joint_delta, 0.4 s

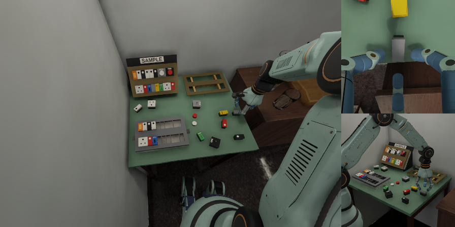R joints 13 28 100 4 42 5, 467 -108 63, -1 1 -100, 94 -34 -1, 43, tips 0 -29 147, 26 15 147, -26 15 147. Torso joints 215. Base. Camera 42 219 666, 49 7 -87, 13 -99 0

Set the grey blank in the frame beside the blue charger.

R500507501495490507499t500500500i500500500m500500500 B500500500
